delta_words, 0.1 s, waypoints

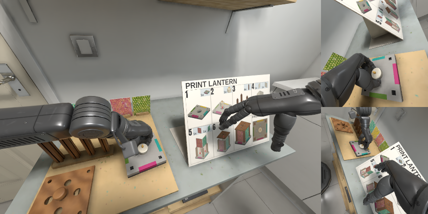R 236 212 185, 0 100 0, -82 0 57, 96, tips 15 -12 123, 21 106 124, 4 106 125, -13 107 122, -28 104 102. L -52 350 233, 1 100 -2, -68 -1 -74, 22, tips 15 -22 124, 15 -74 126, 6 -45 63, -10 -43 56, -22 -41 51. Base. Head -10 21. Camera 396, 3 58 81, 100 -4 0

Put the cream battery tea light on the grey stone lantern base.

R right 27 up 17 away 5 tipaway 1t500500500 L up 4 tipaway 0 open 5t500505500i500497500m500500502r500501501l500500500 B500500500
